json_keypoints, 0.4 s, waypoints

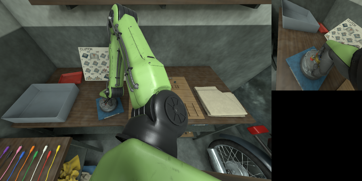R 399 -285 103, 4 7 -100, 95 -30 2, 22, tips 17 21 107, 16 73 108, 7 44 74, -10 40 66. Base. Head -66 52. Camera 81 -69 657, 25 -56 -79, -91 -41 0
{"arm": {"points": [393.8, -293.6, 222.7, 378.6, -279.0, 102.7, 418.7, -291.7, 103.4], "thumb": [16.6, 21.3, 106.7], "index": [16.5, 72.7, 108.0], "middle": [6.6, 43.9, 73.7], "ring": [-10.3, 40.1, 65.6]}, "base": [0.0, 0.0, 0.000], "head": [-1.153, 0.909]}

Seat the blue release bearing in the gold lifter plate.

{"arm": {"points": [393.3, -299.8, 230.9, 380.8, -282.1, 110.9, 420.9, -295.5, 112.2], "thumb": [17.0, 21.5, 106.7], "index": [16.3, 72.6, 108.0], "middle": [6.6, 43.7, 73.4], "ring": [-10.3, 40.3, 65.3]}}
